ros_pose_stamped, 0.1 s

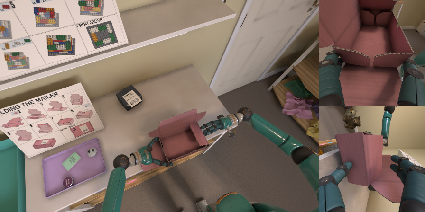R 460 -119 103, 5 98 -17, 1 17 98, 90, tips 0 -55 144, 12 52 147, -12 52 147. L 473 99 41, -2 -90 -44, -100 2 0, 126, tips 0 78 144, 12 -78 145, -12 -76 146. Base. Camera 285 199 891, 45 -19 -87, -41 -91 -1
right_pose: {position: {x: 0.4595, y: -0.1187, z: 0.1027}, orientation: {x: 0.019, y: 0.766, z: 0.642, w: 0.014}}
right_gripper: {position: 0.0898}
right_thumb: {thumb_x: 0.0000, thumb_y: -0.0553, thumb_z: 0.1445}
right_index: {index_x: 0.0115, index_y: 0.0516, index_z: 0.1468}
right_middle: {middle_x: -0.0115, middle_y: 0.0517, middle_z: 0.1468}
left_pose: {position: {x: 0.4733, y: 0.0987, z: 0.0410}, orientation: {x: 0.594, y: -0.605, z: 0.370, w: 0.380}}
left_gripper: {position: 0.1261}
left_thumb: {thumb_x: 0.0000, thumb_y: 0.0780, thumb_z: 0.1437}
left_index: {index_x: 0.0115, index_y: -0.0781, index_z: 0.1450}
left_middle: {middle_x: -0.0115, middle_y: -0.0759, middle_z: 0.1457}
base: {forward: 0.0000, left: 0.0000, turn_left: 0.000}

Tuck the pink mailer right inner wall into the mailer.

right_pose: {position: {x: 0.4595, y: -0.1174, z: 0.1025}, orientation: {x: 0.019, y: 0.765, z: 0.643, w: 0.014}}
right_gripper: {position: 0.0876}
right_thumb: {thumb_x: 0.0000, thumb_y: -0.0524, thumb_z: 0.1455}
right_index: {index_x: 0.0115, index_y: 0.0524, index_z: 0.1468}
right_middle: {middle_x: -0.0115, middle_y: 0.0525, middle_z: 0.1467}
left_pose: {position: {x: 0.4729, y: 0.0974, z: 0.0408}, orientation: {x: 0.594, y: -0.605, z: 0.370, w: 0.380}}
left_thumb: {thumb_x: 0.0000, thumb_y: 0.0754, thumb_z: 0.1452}
left_index: {index_x: 0.0115, index_y: -0.0762, index_z: 0.1460}
left_middle: {middle_x: -0.0115, middle_y: -0.0746, middle_z: 0.1467}
base: {forward: 0.0000, left: -0.0002, turn_left: 0.000}
